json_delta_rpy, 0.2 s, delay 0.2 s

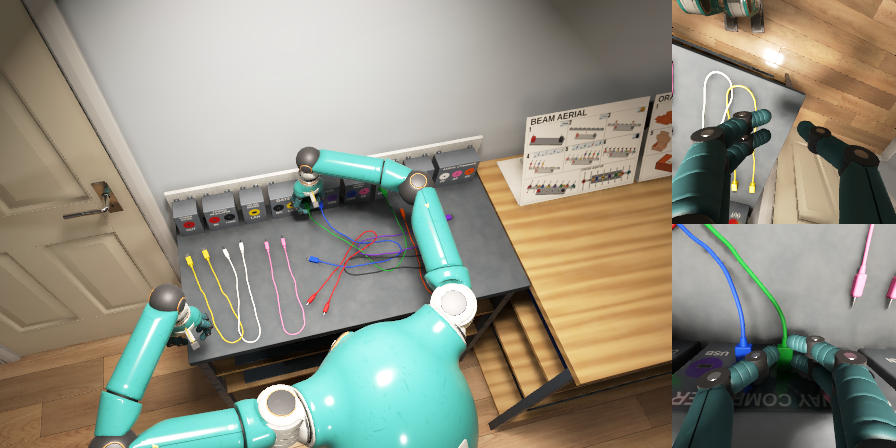R 613 -139 70, 3 3 -100, 19 98 4, 8, tips 0 -13 143, 12 11 145, -12 13 146. L 380 328 148, 1 -1 -100, 0 100 -1, 27, tips 0 23 146, 12 -21 147, -12 -21 147. Base. Camera -160 270 1384, 44 -29 -85, -53 -85 2

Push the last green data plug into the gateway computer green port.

{"right": {"position": {"x": 0.5, "y": -0.2, "z": 0.1}, "grip": 0.00}}
